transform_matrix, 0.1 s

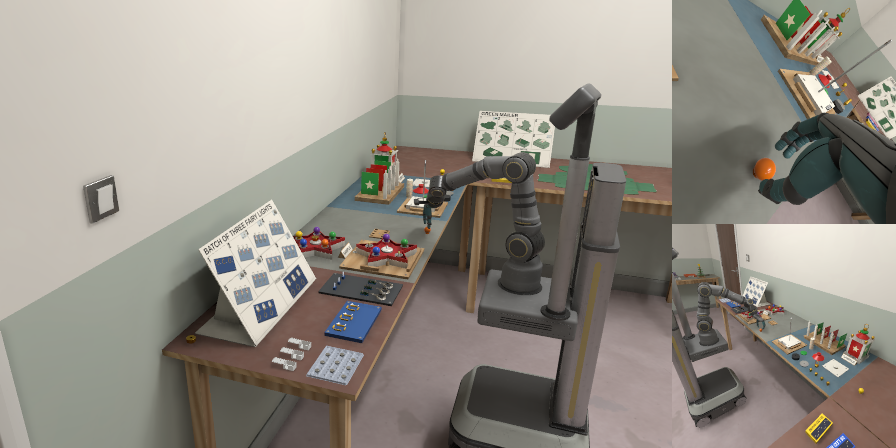R 434 -193 823, 0 0 -100, 35 -94 0, 37, tips 12 15 104, 20 64 105, 5 64 105. Base. Camera 26 1868 1640, 34 -87 -37, -93 -36 -1
matrix: 0.935 0.355 -0.005 0.434 0.355 -0.935 -0.001 -0.193 -0.005 -0.001 -1.000 0.823; gripper: 0.037; thumb: 0.012 0.015 0.104; index: 0.020 0.064 0.105; middle: 0.005 0.064 0.105
base: 0.000 0.000 0.000

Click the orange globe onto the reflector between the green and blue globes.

matrix: 0.935 0.355 -0.003 0.434 0.355 -0.935 -0.001 -0.194 -0.003 0.000 -1.000 0.806; thumb: 0.013 0.015 0.104
